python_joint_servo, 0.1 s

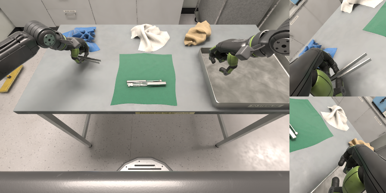R joints 63 72 -58 120 72 -65 23, 456 -266 942, 1 0 -100, 91 42 1, 16, tips 17 25 106, 17 69 108, 6 43 74, -10 41 66, -21 40 59. L joints 66 53 -69 87 65 -55 18, 589 282 858, 0 -1 -100, -96 28 -1, 5, tips 18 -31 107, 19 -56 108, 7 -45 63, -10 -42 56, -22 -42 51. Torso joints 371. Base. Head 0 58. Camera 91 0 1325, 53 0 -85, 0 -100 0
right.servo_j([1.106, 1.259, -1.006, 2.101, 1.260, -1.130, 0.400])
right.gripper.move(0.016)
right.move_thumb(0.017, 0.025, 0.106)
right.move_index(0.017, 0.069, 0.108)
right.move_middle(0.006, 0.043, 0.074)
right.move_ring(-0.010, 0.041, 0.066)
right.move_little(-0.021, 0.040, 0.059)
left.servo_j([1.153, 0.931, -1.199, 1.521, 1.143, -0.955, 0.315])
left.gripper.move(0.005)
left.move_thumb(0.018, -0.031, 0.107)
left.move_index(0.019, -0.056, 0.108)
left.move_middle(0.007, -0.045, 0.063)
left.move_ring(-0.010, -0.042, 0.056)
left.move_little(-0.022, -0.042, 0.051)
torso.move(0.371)
base.move(0.000, 0.000, 0.000)
head.move(-0.002, 1.013)

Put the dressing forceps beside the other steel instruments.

right.gripper.move(0.017)
right.move_thumb(0.017, 0.024, 0.107)
right.move_index(0.017, 0.070, 0.107)
left.servo_j([1.150, 0.915, -1.204, 1.635, 1.033, -1.019, 0.500])
left.gripper.move(0.000)
left.move_thumb(0.017, -0.034, 0.104)
left.move_index(0.020, -0.050, 0.105)
left.move_ring(-0.011, -0.042, 0.057)
left.move_little(-0.021, -0.041, 0.052)
